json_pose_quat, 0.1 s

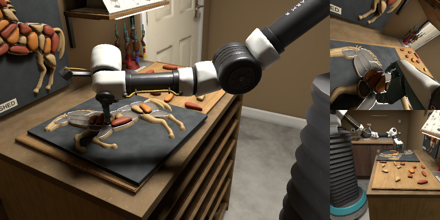R 549 -454 63, 0 0 -100, 1 -100 0, 43, tips 15 8 125, 15 88 126, 7 44 64, -10 42 58, -21 42 52. Base. Camera 515 309 471, -17 -86 -47, -98 20 -1
{"arm": {"position": [0.549, -0.454, 0.063], "rotation": [0.002, 1.000, 0.005, 0.002], "gripper": 0.043, "thumb": [0.015, 0.008, 0.125], "index": [0.015, 0.088, 0.126], "middle": [0.007, 0.044, 0.064], "ring": [-0.010, 0.042, 0.058], "little": [-0.021, 0.042, 0.052]}, "base": [0.000, 0.000, 0.000]}

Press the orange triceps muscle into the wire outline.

{"arm": {"position": [0.549, -0.454, 0.073], "index": [0.015, 0.087, 0.125], "middle": [0.007, 0.044, 0.069], "ring": [-0.010, 0.042, 0.061], "little": [-0.021, 0.040, 0.055]}}
